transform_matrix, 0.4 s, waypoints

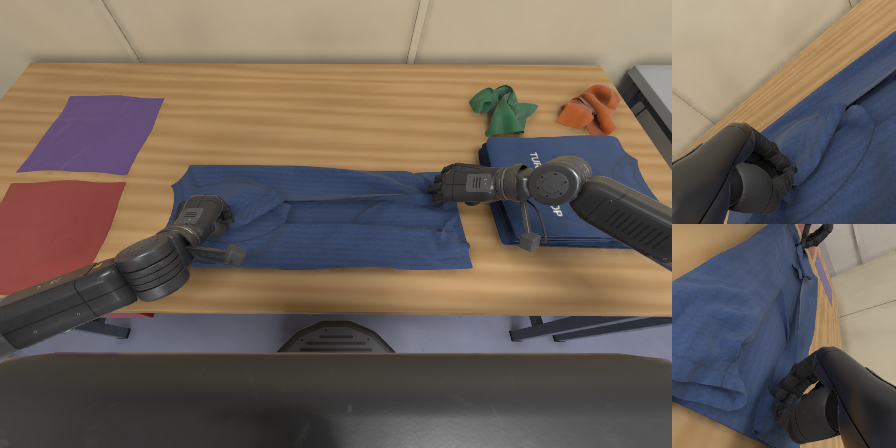R 425 -246 830, 42 0 -91, 12 99 6, 0, tips 16 43 122, 20 59 125, 4 57 124, -12 54 122, -27 56 110. L 354 234 838, 26 0 -97, -97 0 -26, 0, tips 16 -50 120, 21 -57 126, 4 -49 123, -12 -48 122, -28 -51 109. Base. Head 0 60. Camera 72 0 1374, 47 0 -88, 0 -100 0
right matrix: -0.898 0.120 0.422 0.425 0.134 0.991 0.003 -0.246 -0.418 0.059 -0.906 0.830; gripper: 0.000; thumb: 0.016 0.043 0.122; index: 0.020 0.059 0.125; middle: 0.004 0.057 0.124; ring: -0.012 0.054 0.122; little: -0.027 0.056 0.110
left matrix: -0.001 -0.967 0.256 0.354 -1.000 0.001 0.001 0.234 -0.001 -0.256 -0.967 0.838; gripper: 0.000; thumb: 0.016 -0.050 0.120; index: 0.021 -0.057 0.126; middle: 0.004 -0.049 0.123; ring: -0.012 -0.048 0.122; little: -0.028 -0.051 0.109
base: 0.000 0.000 0.000
head: 0.001 1.051

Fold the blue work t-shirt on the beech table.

right matrix: -0.899 0.120 0.421 0.421 0.134 0.991 0.003 -0.247 -0.417 0.059 -0.907 0.827; thumb: 0.017 0.056 0.116; index: 0.020 0.048 0.121; middle: 0.005 0.053 0.122
left matrix: -0.001 -0.970 0.244 0.352 -1.000 0.001 0.001 0.234 -0.001 -0.244 -0.970 0.833; thumb: 0.020 -0.078 0.102; index: 0.020 -0.032 0.114; middle: 0.005 -0.044 0.120
